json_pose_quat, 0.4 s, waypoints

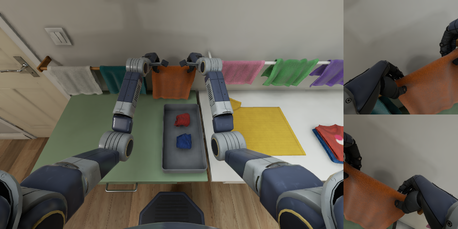R 754 -92 1070, 37 21 -91, 93 1 38, 16, tips 15 32 125, 21 64 126, 4 63 126, -12 64 122, -28 61 110. L 753 76 1071, 37 -21 -90, -92 0 -38, 17, tips 15 -31 125, 21 -63 127, 4 -63 127, -13 -63 122, -28 -61 109. Base. Head 0 55. Camera 112 0 1558, 57 0 -82, 0 -100 0
{"right": {"position": [0.754, -0.092, 1.070], "rotation": [0.060, 0.671, 0.708, 0.209], "gripper": 0.016, "thumb": [0.015, 0.032, 0.125], "index": [0.021, 0.064, 0.126], "middle": [0.004, 0.063, 0.126], "ring": [-0.012, 0.064, 0.122], "little": [-0.028, 0.061, 0.110]}, "left": {"position": [0.753, 0.076, 1.071], "rotation": [0.062, -0.677, 0.703, -0.212], "gripper": 0.017, "thumb": [0.015, -0.031, 0.125], "index": [0.021, -0.063, 0.127], "middle": [0.004, -0.063, 0.127], "ring": [-0.013, -0.063, 0.122], "little": [-0.028, -0.061, 0.109]}, "base": [0.000, 0.000, 0.000], "head": [0.000, 0.961]}

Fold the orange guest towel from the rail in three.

{"right": {"position": [0.753, -0.092, 1.074], "rotation": [0.059, 0.673, 0.708, 0.208], "gripper": 0.002, "thumb": [0.016, 0.043, 0.121], "index": [0.020, 0.053, 0.123], "middle": [0.004, 0.057, 0.124], "ring": [-0.013, 0.060, 0.121], "little": [-0.028, 0.059, 0.109]}, "left": {"position": [0.752, 0.076, 1.075], "rotation": [0.061, -0.678, 0.702, -0.210], "gripper": 0.002, "thumb": [0.016, -0.045, 0.121], "index": [0.020, -0.051, 0.124], "middle": [0.005, -0.056, 0.124], "ring": [-0.012, -0.059, 0.122], "little": [-0.028, -0.059, 0.109]}}
